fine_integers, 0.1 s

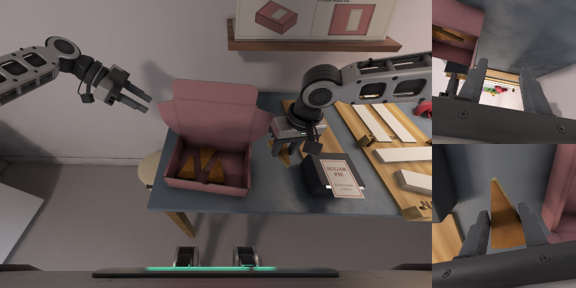R 373 -192 110, 0 -1 -100, -14 99 0, 37. L 524 224 159, 1 -70 -71, 100 2 0, 42. Base. Head 0 53. Camera 114 0 489, 60 0 -80, 0 -100 0
37295,-19155,10970,2132,-31329,80,3738,52385,22405,15888,17455,17795,-7175,4157,0,0,0,-15,9257

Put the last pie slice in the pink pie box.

36904,-13765,10570,353,-31403,-58,3708,52377,22407,15904,17450,17791,-7176,4157,-5,0,0,-10,9256
